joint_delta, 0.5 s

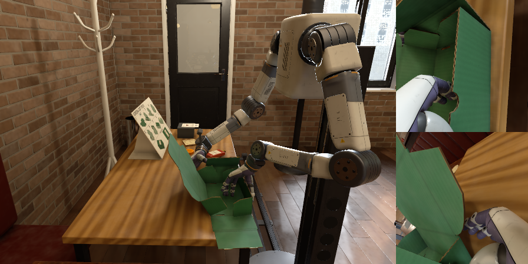R joints 14 18 -30 50 116 -64 -24, 425 -62 865, -45 88 -16, 88 41 -23, 88, tips 15 -3 125, 21 99 126, 4 101 125, -13 101 122, -28 101 104. L joints -11 27 -52 110 -12 -59 11, 269 87 828, 5 31 -95, -70 69 19, 92, tips 15 8 123, 21 -90 127, 4 -106 125, -12 -106 122, -29 -104 102. Torso joints 906. Base. Camera 417 995 1413, 2 -94 -33, -100 -2 0

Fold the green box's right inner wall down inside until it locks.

R450504532542514495412452t501538498i500481503m500490501r500495500l500494503 L514487499468508479491504t500500500i502481496m500500500r500500500l500500500 T499 B500500500
